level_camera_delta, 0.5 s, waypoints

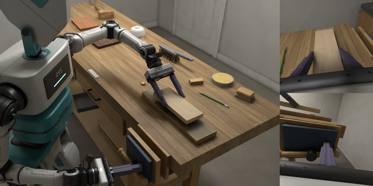R 1 888 778, 95 10 31, 31 -2 -95, 0. L 154 755 1055, 44 58 -69, -84 1 -54, 90. Camera 1786, 0 56 83, 100 0 0

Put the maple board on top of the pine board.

R500500500 L500507500499501500490
